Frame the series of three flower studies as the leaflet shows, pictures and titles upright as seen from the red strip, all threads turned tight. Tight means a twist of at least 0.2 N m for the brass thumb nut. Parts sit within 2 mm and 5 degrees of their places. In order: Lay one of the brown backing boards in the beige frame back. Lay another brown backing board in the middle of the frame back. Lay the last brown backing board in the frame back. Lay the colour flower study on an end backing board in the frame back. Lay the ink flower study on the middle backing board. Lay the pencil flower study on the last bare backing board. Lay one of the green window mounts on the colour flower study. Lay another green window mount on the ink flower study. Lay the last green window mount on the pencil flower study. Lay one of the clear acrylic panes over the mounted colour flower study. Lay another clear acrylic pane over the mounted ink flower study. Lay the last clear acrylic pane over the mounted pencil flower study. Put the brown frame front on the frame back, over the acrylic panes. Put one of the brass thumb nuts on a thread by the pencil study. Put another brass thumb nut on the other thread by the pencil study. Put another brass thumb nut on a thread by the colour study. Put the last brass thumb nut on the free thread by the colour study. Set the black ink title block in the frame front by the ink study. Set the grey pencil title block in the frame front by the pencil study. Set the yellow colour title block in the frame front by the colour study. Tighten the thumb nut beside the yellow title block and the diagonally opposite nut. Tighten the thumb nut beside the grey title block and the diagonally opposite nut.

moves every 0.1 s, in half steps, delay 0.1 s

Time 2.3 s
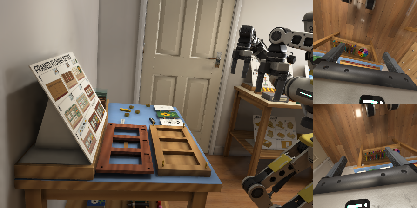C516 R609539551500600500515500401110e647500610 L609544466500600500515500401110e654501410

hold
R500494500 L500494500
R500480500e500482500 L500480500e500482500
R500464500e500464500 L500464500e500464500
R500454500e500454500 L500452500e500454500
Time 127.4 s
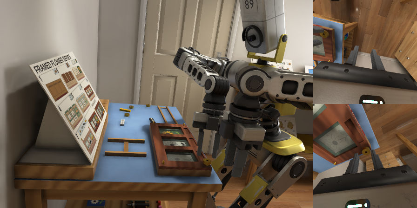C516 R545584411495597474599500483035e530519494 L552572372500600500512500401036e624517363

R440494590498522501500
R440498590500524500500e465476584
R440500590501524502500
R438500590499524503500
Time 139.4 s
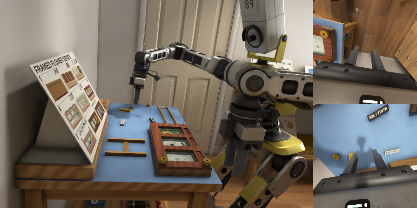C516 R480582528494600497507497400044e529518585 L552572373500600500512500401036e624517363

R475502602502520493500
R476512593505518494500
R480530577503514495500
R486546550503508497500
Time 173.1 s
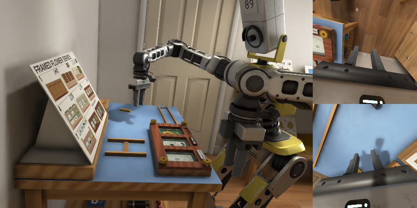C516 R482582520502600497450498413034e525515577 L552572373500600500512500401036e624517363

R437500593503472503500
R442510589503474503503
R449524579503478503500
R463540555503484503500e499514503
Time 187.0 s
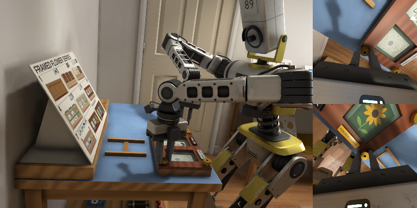C516 R538590489500600500410500544023e519506552 L513590405500600500592500539023e579521379

R500500500500620500500 L499500498500622500500
R500500500500620500500 L499500498500622500500
R500500500500618500500e506484494 L499500498500622500500
R500500500500618500500 L497500499500622500500
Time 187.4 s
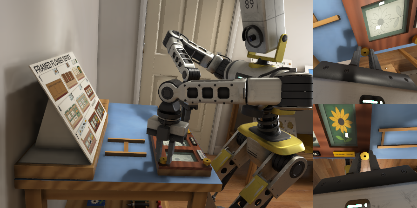C516 R538590489500600500477500597023e519503551 L513590405500600500588500453023e579522379

R500500500500620500500 L497500499500622500500e500502500
R500500500500620500500 L498500501500622500500
R500500500500612500500e508480491 L498500501500614500500
R500500500500572500500 L498500501500572500500
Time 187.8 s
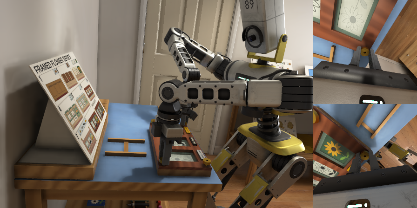C516 R538590489500600500560500580023e521500550 L513590405500600500519500402023e579524378

hold
L498500501500504500500
hold
hold
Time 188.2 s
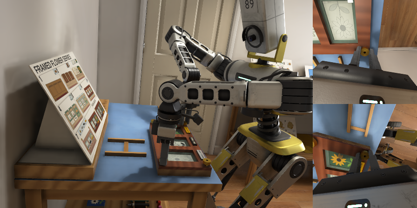C516 R538590489500600500582500558023e522498549 L513590405500600500486500401023e579524378

R500500500500500500510 L498500501500500500510
R500500500500500500509 L498500501500500500509
hold
hold
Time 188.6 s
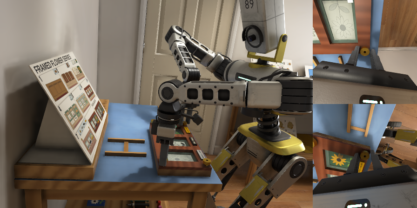C516 R538590489500600500582500558032e522498549 L513590405500600500486500401032e579524378

R500500500500492500500 L500500500500490500500
R500500500500450500500 L500498500500450500500
R500500500500406500500 L500498500500406500500
R500500500500384500500 L500500500500384500500
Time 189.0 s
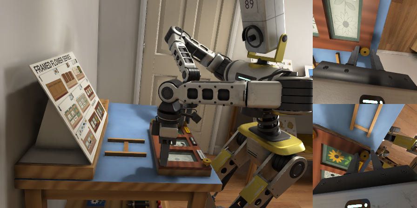C516 R538590489500600500557500582032e521500550 L513590405500600500521500402032e579524378

R500500500500378500500e496514508 L500500500500378500500e498490501
R500500500500378500500 L500500500500378500500
R500500500500378500500 L500500500500378500500
R500500500500378500500e495512506 L500500500500378500500
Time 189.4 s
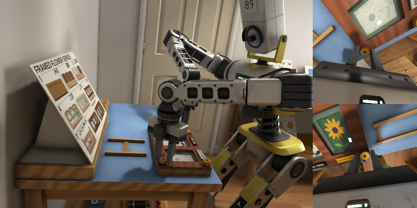C516 R538590489500600500472500596032e519504551 L513590405500600500589500455032e579522379

R500500500500378500500 L500500500500378500500
R500498500500378500500 L502500499500378500500e501486502
R500500500500378500500 L500500500500378500500
R500500500500378500500 L501500502500378500500
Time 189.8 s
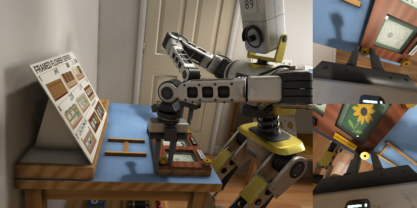C516 R538590489500600500412500548032e519505552 L513590405500600500595500531032e579521379

R500500500500378500500e497510505 L501500502500378500500
R500500500500380500500 L500500500500378500500
R500500500500380500500 L500500500498378501500e499486504
R500500500500378500500 L500500500498378501500
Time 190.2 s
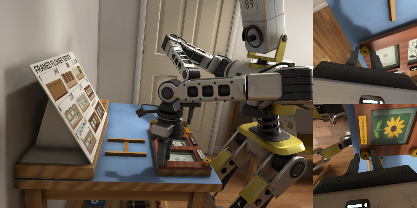C516 R538590489500600500412500452032e518509553 L513590405500600500524500597032e579518380

R500500500500378500500e499508503 L500498500500380500500
R500500500500378500500 L500500500500380500500
R500500500500378500500 L499500498500378500500e498484507
R500500500500378500500 L500500500500378500500
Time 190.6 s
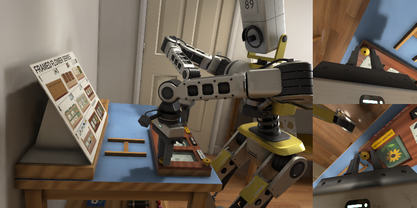C516 R539590489500600500472500404032e517510554 L513590405500600500449500586032e579517381

R500500500502378499500e497506499 L500500500500378500500
R500500500500378500500 L500500500500378500500
R500500500500378500500e499504498 L500500500500378500500
R500500500500378500500 L500500500500378500500
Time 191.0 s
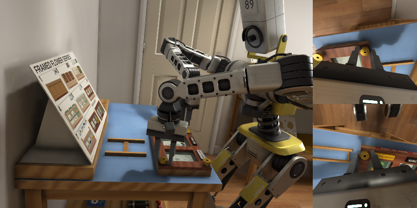C516 R539590489500600500566500425032e517513554 L513590405500600500400500503032e578513382

R498500501500384500500 L500500500500384500500
R498500501500414500500 L500500500500412500500
R500500500500446500485 L500500500500446500485
R502500499500474500500e501494497 L500498500500476500500
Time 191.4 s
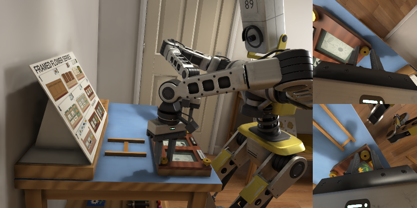C516 R538590489500600500597500476029e516514555 L513590405500600500417500445032e578511383

hold
hold
R500500500500508500492 L500500500500508500492
R500500500500548500500 L500500500500546500500
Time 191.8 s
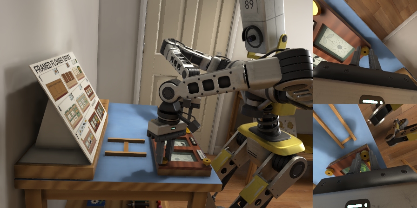C516 R538590489500600500598500483023e517513555 L513590405500600500420500440023e578511383

R500500500500590500500 L500500500500590500500e499506498
R500500500500610500500 L500500500500612500500
R500500500500614500500e503488495 L500500500500614500500
R500500500500616500500 L500500500500614500500
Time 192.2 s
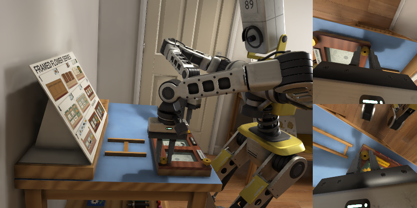C516 R538590489500600500561500420023e517512554 L513590405500600500401500510023e578513382

R500500500500616500500 L500500500500616500500
R500500500500616500500 L500500500500616500500
R500500500500616500500e503490495 L500500500500616500500
R500500500500614500500 L500500500500614500500
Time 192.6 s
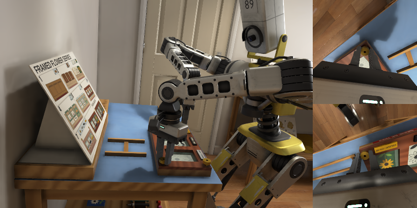C516 R538590489500600500491500400023e517512554 L513590405500600500433500575023e578515381

R500500500500614500500 L500500500500614500500
R500500500500616500500e503488497 L500500500500616500500
R500500500500616500500 L500500500500616500500e501506497
R500500500500616500500 L500500500500616500500
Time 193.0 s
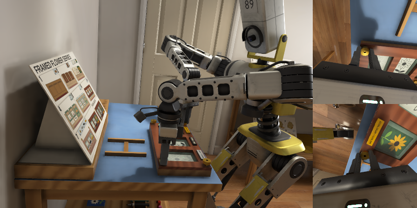C516 R538590489500600500419500441023e518509553 L513590405500600500512500599023e579518380

R500500500500616500500 L500500500500616500500
R500500500500616500500e503488497 L500500500500614500500
R500500500500614500500 L500500500500614500500
R500500500500614500500 L500500500500616500500
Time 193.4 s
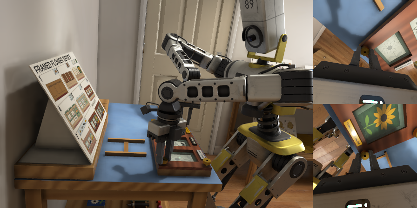C516 R538590489500600500402500521023e518507552 L513590405500600500582500558023e579520379

R500500500500616500500e505486496 L500500500500616500500e502504499
R500500500500616500500 L500500500500616500500
R500500500500616500500 L500500500500616500500
R500500500500616500500e505486494 L500500500500614500500
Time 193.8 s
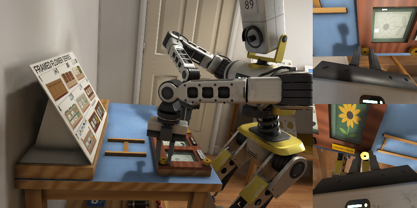C516 R538590489500600500451500587023e519504552 L513590405500600500597500476023e579522379

R500500500500614500500 L500500500500614500500
R500500500500614500500 L500500500500616500500
R500500500500616500500e506482492 L500500500500616500500e501502502
R500500500500616500500 L500500500500616500500
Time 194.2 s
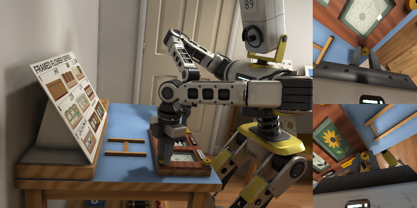C516 R538590489500600500533500595023e520502551 L513590405500600500547500412023e579524378

R500500500500608500500 L500500500500608500500
R500500500500568500500 L500500500500568500500
R500500500500526500500 L500500500500526500500
hold
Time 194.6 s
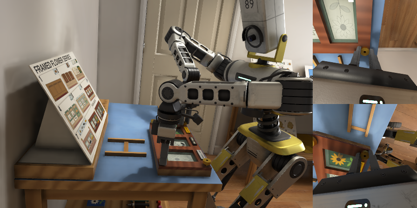C516 R538590489500600500582500558023e521499549 L513590405500600500487500401023e580524378

hold
R500500500500500500510 L500500500500500500510
R500500500500500500509 L500500500500500500509
hold
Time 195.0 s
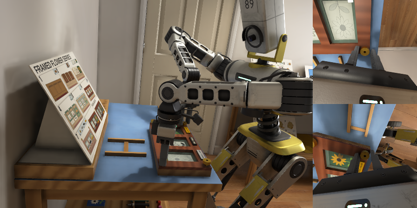C516 R538590489500600500582500557032e521499549 L513590405500600500486500401032e580524378

hold
R500500500500492500500 L500500500500492500500
R500500500500450500500 L500500500500450500500
R500500500500404500500e497510503 L500500500500404500500
R500500500500382500500 L500500500500382500500
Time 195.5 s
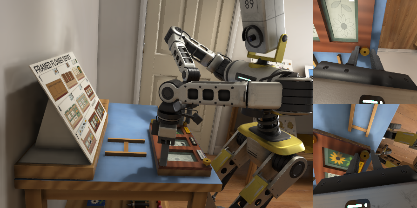C516 R538590489500600500573500569032e521500550 L513590405500600500501500400032e580524378

R500500500500380500500 L500498500500380500500e495486506
R500500500500378500500 L500498500500378500500
R500500500500378500500e495512504 L500500500500378500500
R500500500500378500500 L500500500500378500500
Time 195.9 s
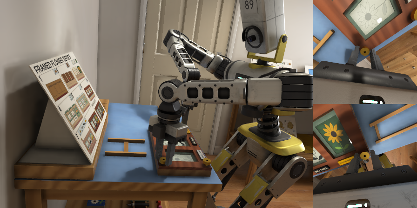C516 R538590489500600500494500600032e520503551 L513590405500600500577500437032e579522379

R500500500500378500500 L500500500500378500500
R500500500498378501500e497510505 L501500502500378500500
R500500500500378500500 L500500500500378500500
R500500500500378500500 L500500500501378502500
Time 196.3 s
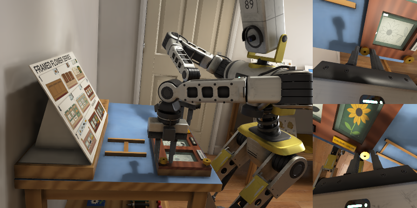C516 R538590489500600500412500548032e519506552 L513590405501600500595500531032e579521379

R500500500500380500500 L500500500501378502500e503486501
R500500500500380500500 L500500500500378500500
R500500500500378500500e497508505 L500500500500380500500
R500500500500378500500 L500500500500380500500
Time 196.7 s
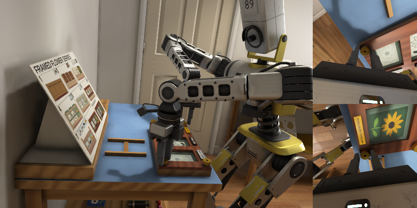C516 R538590489500600500404500473032e518508553 L513590405500600500545500589032e579519380

R500500500500378500500 L500498500500378500500
R500500500500378500500e499508503 L500500500500378500500
R500500500500378500500 L500500500500378500500e498482507
R500500500500378500500 L500500500500378500500
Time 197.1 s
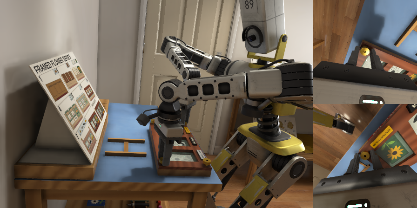C516 R538590489500600500461500408032e517510554 L513590405500600500459500591032e579517380

R500500500500378500500 L500500500500378500500
R500500500500378500500e499508503 L500500500500378500500
R500500500500378500500 L500498500500378500500
R500500500500378500500 L500500500500378500500
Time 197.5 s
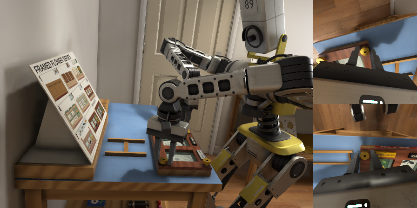C516 R538590489500600500557500418032e517513555 L513590405500600500401500514032e578513382

R500500500500384500500e497506499 L500500500500384500500e497482511
R500500500501414502500 L500500500500414500500
R500500500501446502485 L500500500500446500485
R500500500500474500500 L500500500500474500500
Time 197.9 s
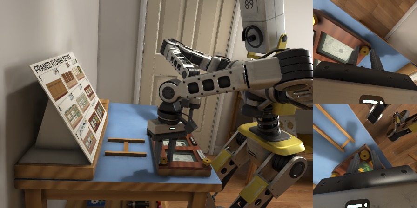C516 R538590489500600500596500472032e517514555 L513590405500600500414499449032e578510383

hold
hold
R500500500500508500491 L500500500500508500492
R500500500500548500500 L500500500500548500500
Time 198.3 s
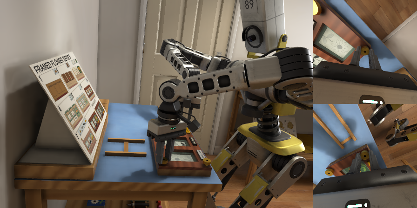C516 R538590489500600500599500483023e516514555 L513590405500600500421500439023e578510384

R500500500500590500500e501492497 L500500500500590500500
R500500500500610500500 L500500500500610500500
R500500500500614500500 L500500500500614500500
R500500500500616500500e503490495 L500500500499616498500
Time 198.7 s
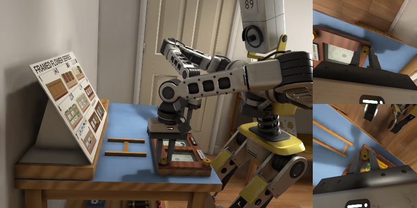C516 R538590489500600500569500427023e517513554 L513590405500600500400500499023e578513382

R500500500500616500500 L500500500500616500500
R500500500500616500500 L500500500500616500500
R500500500500616500500e502488499 L500500500500616500500
R500500500500616500500 L500500500500616500500
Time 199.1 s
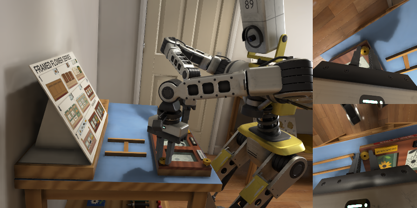C516 R538590489500600500501500400023e517512554 L513590405500600500426500567023e579516381

R500500500500614500500 L500500500500614500500e499506498
R500500500500614500500 L500500500500614500500
R500500500500616500500e504488499 L500500500500616500500
R500500500500616500500 L500500500500616500500
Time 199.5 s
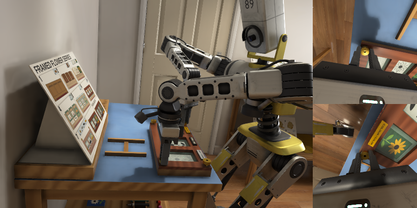C516 R538590489500600500420500441023e518509553 L513590405500600500511500599023e579519380

R500500500500616500500 L500500500500616500500
R501500502500616500500e503488497 L500500500500616500500e499504498
R501500502500614500500 L500500500500614500500
R501500502500614500500 L500500500500614500500
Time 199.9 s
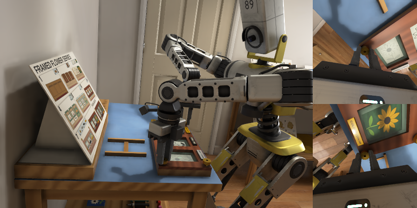C516 R538590489500600500401500511023e518507553 L513590405500600500576500565023e579520379

R501500502500616500500e506486494 L500500500500616500500
R500500500500616500500 L500500500500616500500
R500500500500616500500 L500500500500616500500
R500500500500616500500 L500500500500614500500e500500500
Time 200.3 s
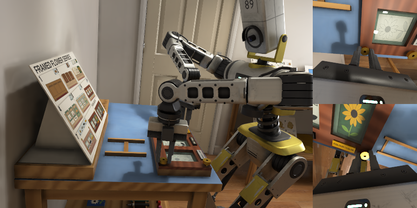C516 R538590489500600500442500582023e519504552 L513590405500600500599500487023e579522379

R500500500500614500500 L500500500500614500500
R500500500500614500500e506482492 L501500502500616500500
R500500500500616500500 L500500500500616500500
R500500500500616500500 L500500500500616500500
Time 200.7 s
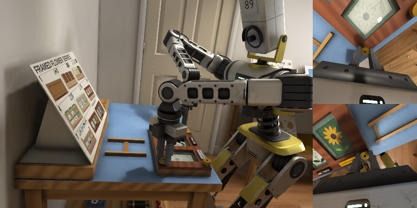C516 R538590489500600500522500597023e520502551 L513590405500600500556500417023e579523379

R500500500500608500500e508482491 L500500500500608500500
R500500500500568500500 L500500500500568500500
R500500500500526500500 L500500500500526500500
hold
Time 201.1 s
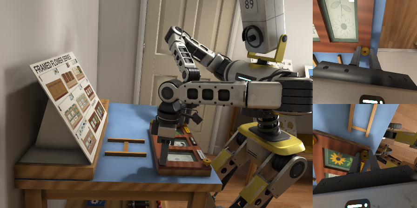C516 R538590489500600500581500559023e521499549 L513590405500600500489500401023e579524378

hold
R500500500500500500510 L500500500500500500510
R500500500500500500509 L500500500500500500509
hold
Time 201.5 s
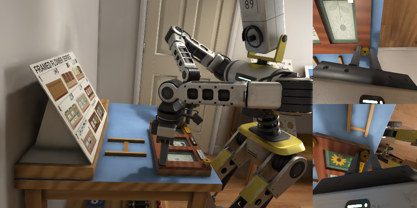C516 R538590489500600500582500557033e521498549 L513590405500600500486500401031e579524378

hold
R500500500500490500500 L500500500500492500500
R500500500500450500500 L500500500500450500500
R500500500500406500500 L500500500500404500500
